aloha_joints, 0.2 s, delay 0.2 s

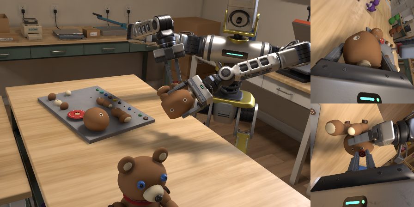R joints 107 50 -84 90 -71 83 -151, 509 -190 240, 23 38 -89, -28 91 32, 19. L joints 109 6 -116 86 -113 15 85, 529 -167 153, 44 -73 -52, -56 -67 48, 98. Torso joints 357. Base. Camera 1607 17 625, -89 -22 -40, -28 96 8
[1.901, 0.110, -2.025, 1.509, -1.980, 0.261, 1.488, 0.89, 1.864, 0.876, -1.470, 1.571, -1.243, 1.449, -2.631, 0.18, 0.357, 0.000, 0.000, 0.000]

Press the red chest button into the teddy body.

[1.903, 0.112, -2.022, 1.511, -1.980, 0.262, 1.489, 0.80, 1.833, 0.878, -1.489, 1.602, -1.261, 1.401, -2.628, 0.00, 0.358, 0.000, 0.000, 0.000]
